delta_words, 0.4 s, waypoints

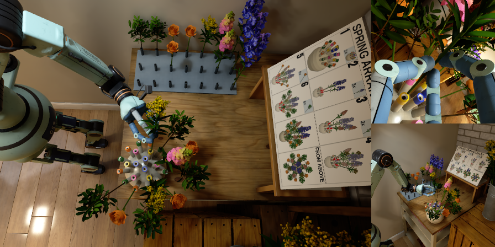R -71 718 200, 61 -2 -80, -74 -38 -55, 9, tips 0 -7 144, 12 8 147, -14 8 147. Base. Camera 955, 4 95 32, 100 -4 0

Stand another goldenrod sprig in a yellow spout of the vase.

R down 4 near 1 tipaway 2 tipleft 1 close 9t500508496i498493498m501494499 B500500500
